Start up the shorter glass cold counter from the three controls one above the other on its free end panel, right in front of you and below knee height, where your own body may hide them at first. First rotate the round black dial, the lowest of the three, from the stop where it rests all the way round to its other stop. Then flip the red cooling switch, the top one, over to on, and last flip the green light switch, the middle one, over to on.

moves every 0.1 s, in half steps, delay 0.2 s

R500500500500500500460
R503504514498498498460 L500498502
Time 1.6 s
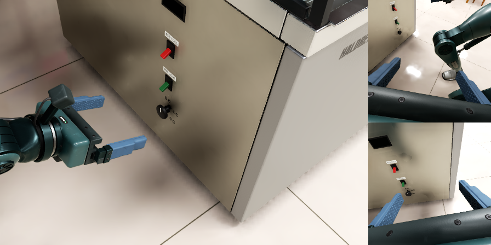C550 R483635364571540559566494425110e441541309 L338619441575551457448504414110e258574403

R505510536491496493460 L500496504
R508518560485492487460 L503492508
R512524579481490485462 L503490510
R513526591479490484500 L503490510
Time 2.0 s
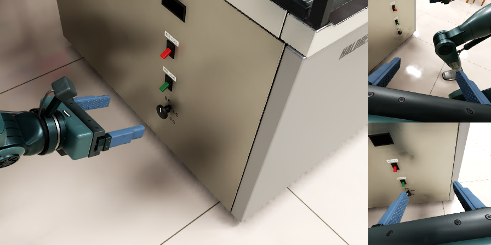C550 R483636367571539559567490426089e441543311 L338619442575551457448504414110e258574403

R513526593479488482500 L503490510
R513528593479488482500 L503488512
R515528591479488482500 L503488512
R515526591479488482500 L503488510
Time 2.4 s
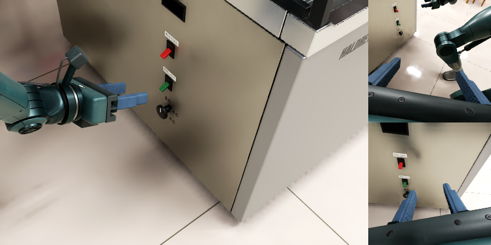C550 R487642389571539558570468436051e440554320 L338616444575551457448504414110e259573405

R513526593479488482500 L503488510
R513526593479490482500 L503490512
R513528591477490484500 L503490512
R510524577481490485500 L503490508
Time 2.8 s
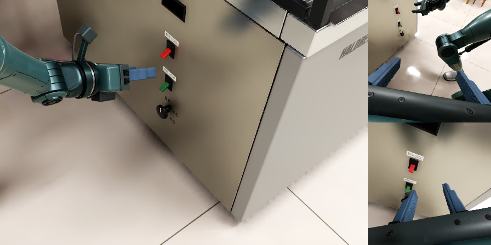C550 R490648410572538558569448449051e437564336 L339614447575551457448504414110e259573407

R508516558487492489500 L502492506
R504508534492496495500 L500496504
hold
R500502500
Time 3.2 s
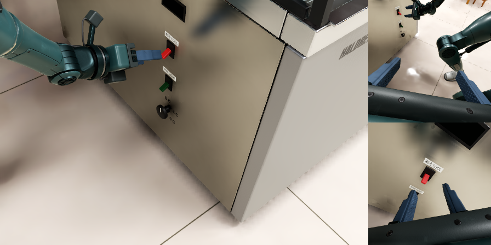C550 R492653426572538558565435461051e434570354 L339612449575551457448504414110e260573408

hold
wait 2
R500504500
R500508500e500508500 L500498500e498508500
R500512500e500514496 Le496514500
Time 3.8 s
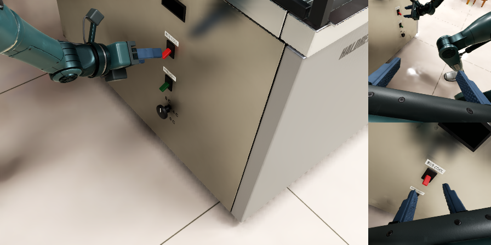C550 R492653426572538558565435462051e434570355 L339612449575551457448504414110e260573409

R500516498e502518496 Le494516500
R500518500e500518498 Le494516502
R500522500e500522500 Le494520502
R500526500e500526500 Le494524502
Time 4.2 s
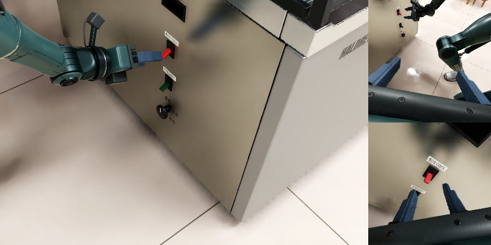C550 R492656426572538558565435461051e434573355 L339611449575551458448505414110e259575409

R500528500e500530500 Le494526502
R500530500e500532498 Le494528502
R500534500e500534498 Le494532504
R500538500e502538500 Le494534504
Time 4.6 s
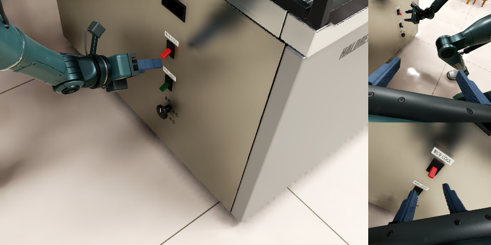C550 R492661426572538558565435461051e434579355 L339612449575551458448504414110e258580409

R500538500e502540500 L500498500e492534507
R500540500e500540500 Le492534507
R500542500e498540502 Le495536508
R500542500e498542504 Le497536508
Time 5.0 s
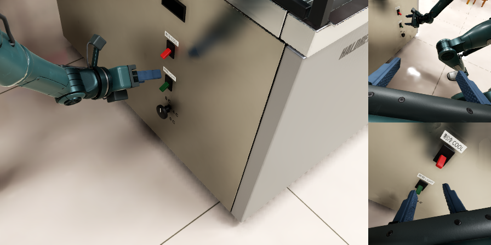C550 R492670426572538558565435461051e434587355 L339611449575551458449505414110e256587410

R500544500e498540506 Le497534508
R500544500e499540508 Le497534510
R500544500e497542508 Le497534510
R500542500e498540504 L498500500e497534510
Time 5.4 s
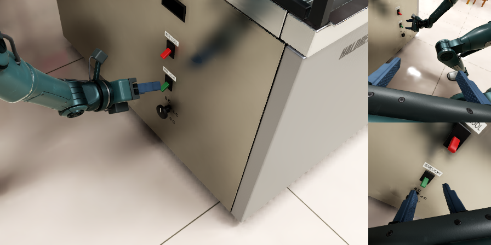C550 R492679426572538558565435461051e433596356 L340611449575551458449504414110e255595412

R500540500e500540502 Le499534512
R502538500e500538500 Le499534512
R502540500e500540500 Le501534514
R500540500e500540498 Le501534514
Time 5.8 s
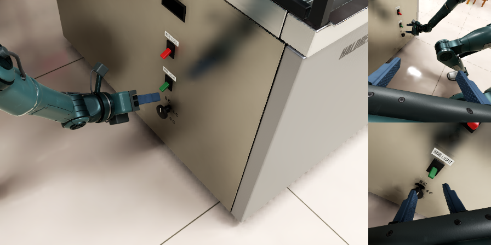C550 R492689426572538558565435461051e433605357 L339611449575551458449505414110e255603414

R500538500e502540498 Le501534516
R500536500e502538494 L500500500e501534516
R500534500e503538492 Le501534516
R500532498e505536488 Le503532518
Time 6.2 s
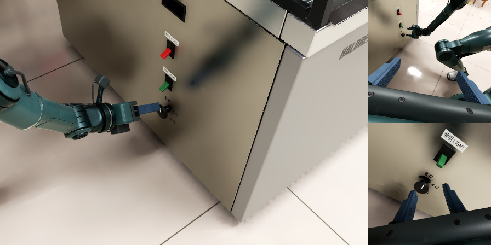C550 R492698426572538558565435461051e433614357 L339611449575551458449505414110e255610417

R500528498e503534490 L500502500e503528516
R500524500e500528496 Le501522512
R500522500e500522502 Le501516510
R498520500e500518502 Le503514508
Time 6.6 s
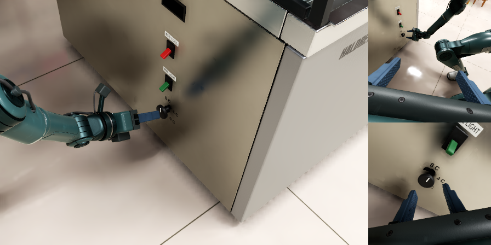C550 R492705426572538558565435461051e434622355 L339611449575551458449505414110e255617421

R500516502e500516502 Le503512508
R500512502e500512500
R500506500
hold
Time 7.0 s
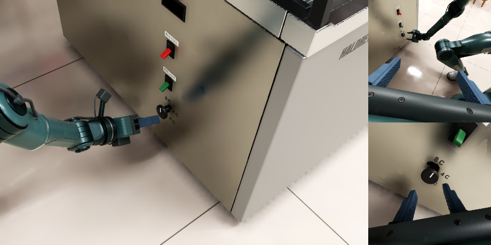C550 R492709426572538558565435461051e434626355 L339611449575551458449505414110e256621423

R500502500
hold
hold
R509496513483490485500
